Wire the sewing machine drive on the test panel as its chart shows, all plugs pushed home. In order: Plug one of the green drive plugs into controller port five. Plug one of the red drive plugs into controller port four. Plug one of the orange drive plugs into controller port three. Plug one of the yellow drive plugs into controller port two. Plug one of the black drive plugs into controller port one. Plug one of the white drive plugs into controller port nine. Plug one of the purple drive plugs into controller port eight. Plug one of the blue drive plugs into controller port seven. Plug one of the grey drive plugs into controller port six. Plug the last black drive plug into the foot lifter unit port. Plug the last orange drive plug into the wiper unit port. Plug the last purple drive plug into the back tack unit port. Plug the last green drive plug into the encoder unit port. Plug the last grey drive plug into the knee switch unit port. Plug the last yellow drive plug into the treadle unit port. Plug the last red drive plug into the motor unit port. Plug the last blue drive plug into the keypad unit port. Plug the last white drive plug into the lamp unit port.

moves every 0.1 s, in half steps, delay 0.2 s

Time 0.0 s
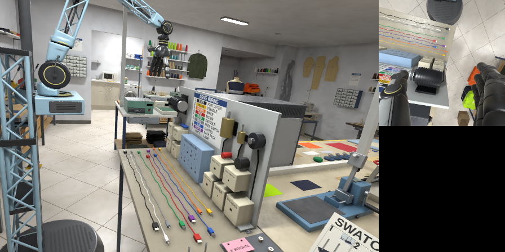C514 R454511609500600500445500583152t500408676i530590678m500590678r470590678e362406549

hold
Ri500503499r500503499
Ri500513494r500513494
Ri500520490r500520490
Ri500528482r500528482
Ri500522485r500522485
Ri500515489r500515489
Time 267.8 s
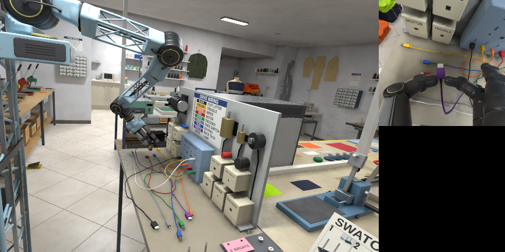C514 R448612568558578523551488415012t500480658i530598675m500515661r470595676e475482500

R580484422500516500500
R579492418500514500500e520470413
R579496418502514499500e518474410
R577500415502512499500e512476416
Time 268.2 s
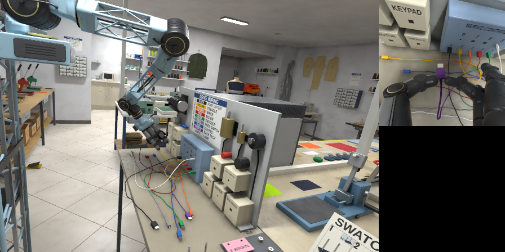C514 R465606554560578517540489409012t500480658i530598675m500515661r470595676e481472485

R579500418500512500500e509474418
R578504426500510500500e508476424
R575510436500508500500
R569520449
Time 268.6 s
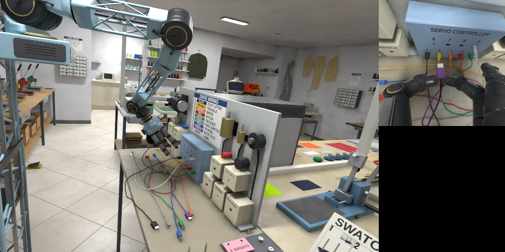C514 R481606537561578513532490406012t500480658i530598675m500515661r470595676e484467467

R565526464
R560532478500498500500
R556530486
R545520495500498500500
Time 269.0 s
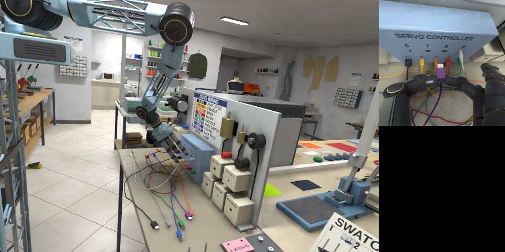C514 R495610528562578511530490405012t500480658i530598675m500515660r470595676e484465457

R533508502
R516502506
hold
hold
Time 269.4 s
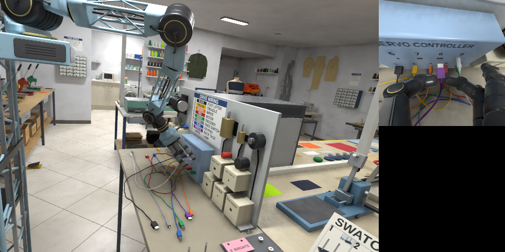C514 R503614527561578512531490406012t500480658i530598675m500515660r470595676e484466455

R500498500
hold
hold
R508500504502500499500
R515500507503500498500
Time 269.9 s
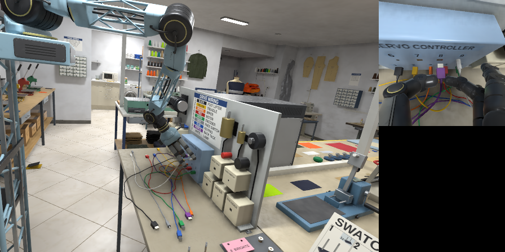C514 R503614527561578512531490406012t500480658i530598675m500515660r470595676e484466455

R516500509504500499500
R511500505
R509500503502498499500
R507500503
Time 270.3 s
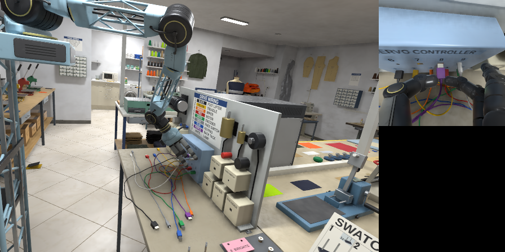C514 R506614529562577514531492405012t500480658i530598675m500515660r470595676e484466455

hold
R504498502
hold
hold
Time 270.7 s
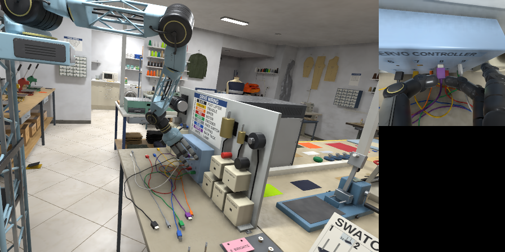C514 R507614529562577514532492406012t500480658i530598675m500515660r470595676e484466455

R504500502
hold
R504500502499502498500
R504500502498502497500
R505500504498502497500
R504500502496502498500
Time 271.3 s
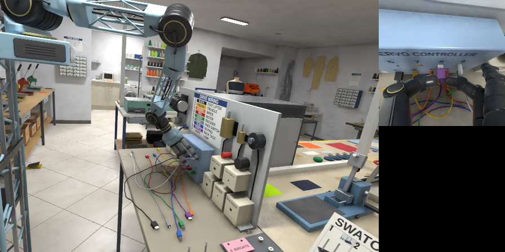C514 R507614529562577514532491406012t500480658i530598675m500515660r470595676e484466455

R504500502496504498500
R504500502
R504500502498502497500
R506500501498502497500
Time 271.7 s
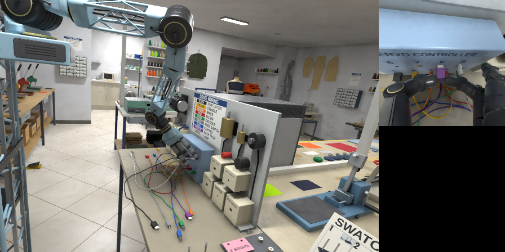C514 R507614529564576511530489405012t500480658i530598675m500515661r470595676e484467458

R506500501498502497500
R506500501496502498500
R506500501496502498500
R506500501498504497500
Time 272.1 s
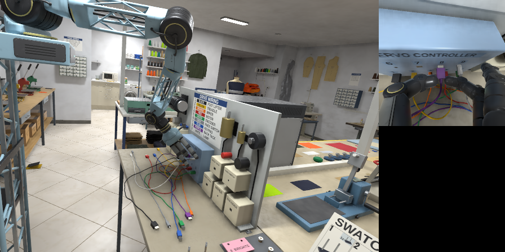C514 R507614529565575509529487405012t500480658i530598675m500515661r470595676e484467459

R506500501498504497500
R506500501498502497500
R506500501495502496500
R508500501
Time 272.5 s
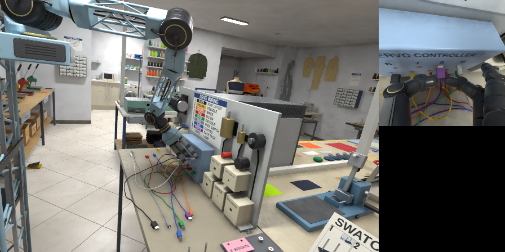C514 R507614529566575507527485405012t500480658i530598675m500515661r470595676e484468461

R514498502
R518498505
R521498505
R522498504
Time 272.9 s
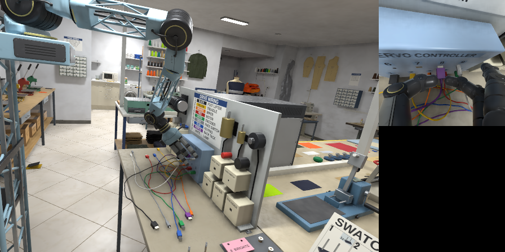C514 R507614529567574505526483405012t500480658i530598675m500516661r470595676e484468463

R523500506
R517504503
R517504503
R517506503
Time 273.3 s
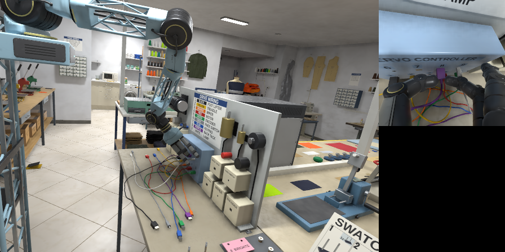C514 R509614530567574505526483405013t500480658i530598675m500516661r470595676e484468464

hold
R513504501
R507502500e500508493
R502502499500502500500e500508493
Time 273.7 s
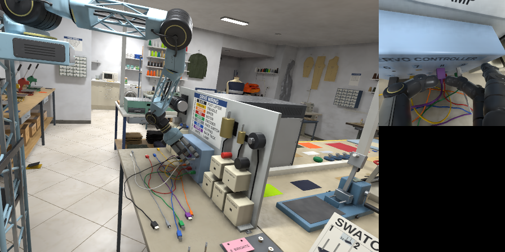C514 R509614530567574505526483405013t500480657i530598675m500516661r470595676e484468464

R498502497
R496502498
hold
hold
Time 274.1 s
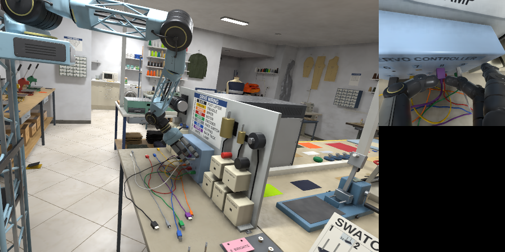C514 R509614530568574505525483405012t500480658i530598675m500516661r470595676e484469463

Rt500510495m500484491
Rt500500499m500499500
Rt500499500m500501500
hold
R499500498t500498500m500502500
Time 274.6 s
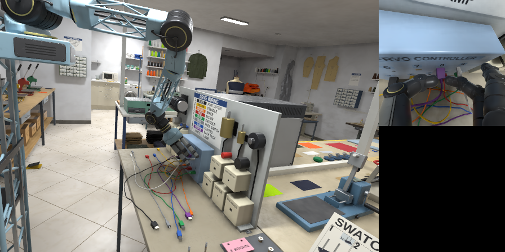C514 R508614530568574504525483405013t500480658i530598675m500516662r470595676e484469463

Rt500498500m500502500
Rt500495500i500506497m500506499r500507497
Rt500495500i500515491m500506499r500518490
Rt500497500i500520487r500520489
Ri500518487r500518488
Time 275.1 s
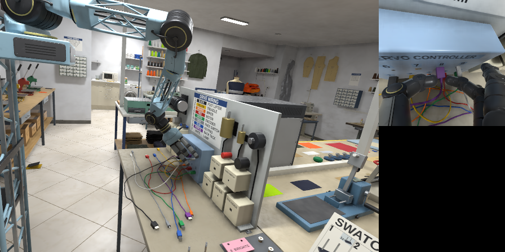C514 R508614529567574504525483405017t500478658i530599675m500518661r470596676e484469463

Ri500512490r500514490
Ri500508493r500509492
Rr500506495
Rr500503497
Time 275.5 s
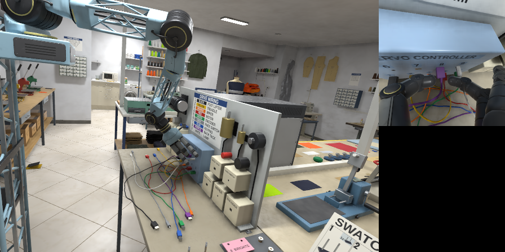C514 R508614529567574504525483405025t500475657i530619661m500523661r470618663e484469463

Ri500502499r500502498
hold
R494492499
R489478498
R477462506
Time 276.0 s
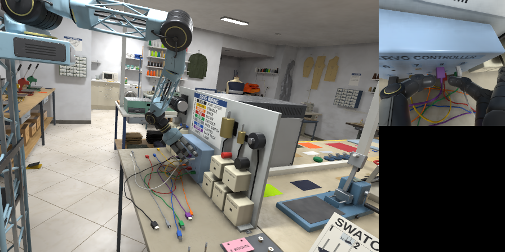C514 R508614530567574504525483405025t500475658i530625657m500523661r470624657e484469463

R464452518
R449444525500504500500
R438438519500510500500
R440448488500520500500
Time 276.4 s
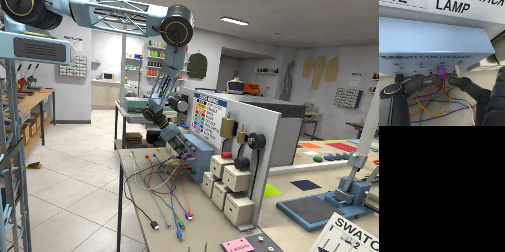C514 R504607531567574505525483405025t500475658i530625657m500523661r470624657e484464463

R456468448500532500500
R476490417499540498500e503518462
R491500406500542497500e506524452
R499508408500542497500e501524453
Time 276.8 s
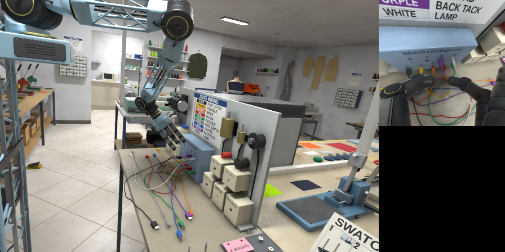C514 R493597529567574496513483402025t500475658i530625657m500523661r470624657e484459465

R506512411499542498500e502524450
R511516414500542500500e498524452
R514520415500542500500e497524451
R517518415499542498500e496526452
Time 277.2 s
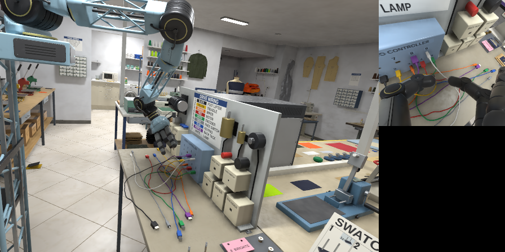C514 R492598510564573478485484402025t500475658i530625657m500523661r470624657e484463454

R516518418499542498500
R516520418499542498500
R517520415499542498500
R518518417499540498500
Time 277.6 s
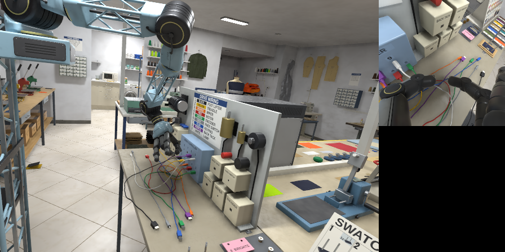C514 R495602493556573460457484411025t500475658i530625657m500523661r470624657e483468444

R518520417500540500500e489520442
R516520418500542500500e487524443
R517520415499542498500e486520441
R519518416499540498500e485518447
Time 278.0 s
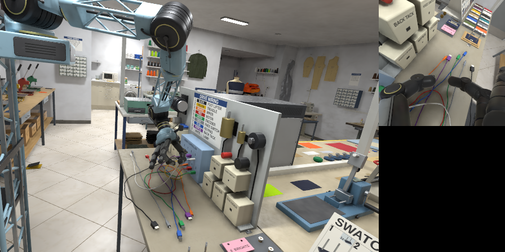C514 R498606475543573446434485427025t500475658i530625657m500523661r470624657e481472433

R518518417499540498500e483522448
R518518417499540498500
R517520415499540498500
R517526415500540500500
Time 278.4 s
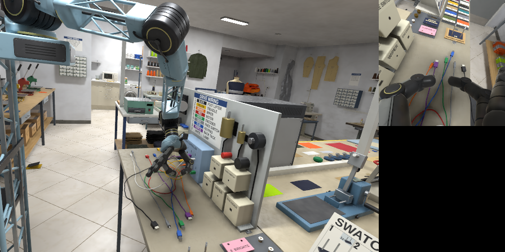C514 R501610458526572436415486449025t500475658i530625657m500523661r470624657e478477422

R515532416500542500500
R512544416499542498500e477548460
R509556418499540498500e476558466
R503566424499536498500e475562471
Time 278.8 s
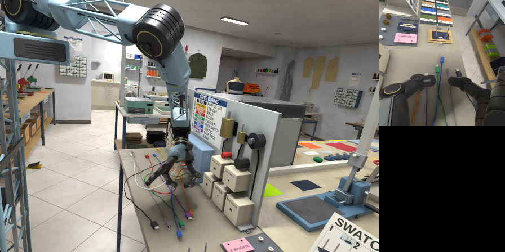C514 R504615441507572431404486475025t500475658i530625657m500523661r470624657e474481413

R500566434499532498500
R499556447499526498500
R499540464500518497500
R501522480502510499500
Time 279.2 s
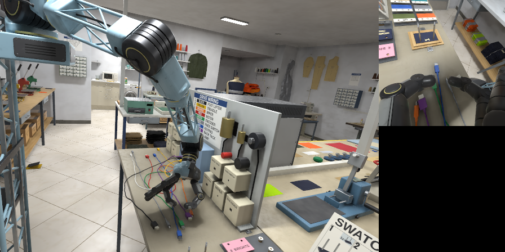C514 R505627425489571431401486502025t500475658i530625657m500523661r470624657e470493407

hold
R500502500500500500500
hold
R500500500
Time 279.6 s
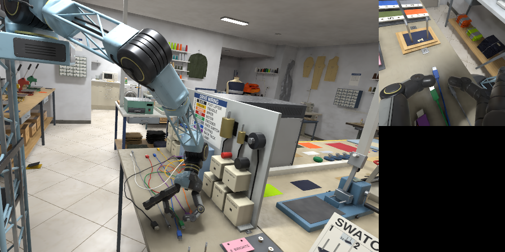C514 R505633420483571432402487511025t500475658i530625657m500523661r470624657e468498406

R500500497
R501512494
R503526491
R505538489500502500500
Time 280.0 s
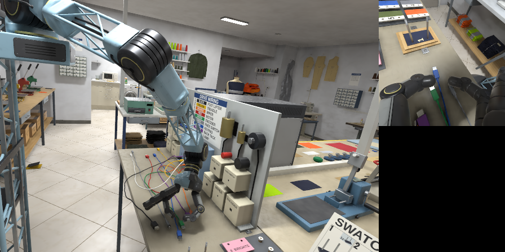C514 R505633420483571432401487511025t500475658i530625657m500523661r470624657e468498406

R505540489e502522520
R501536494e508514526
R502526499e510504525
R502514499
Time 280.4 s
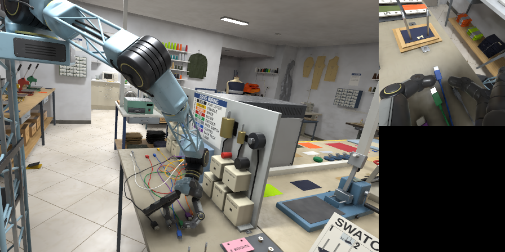C514 R506640418482571432402487512025t500475658i530625657m500523661r470624657e468503409

hold
hold
hold
hold
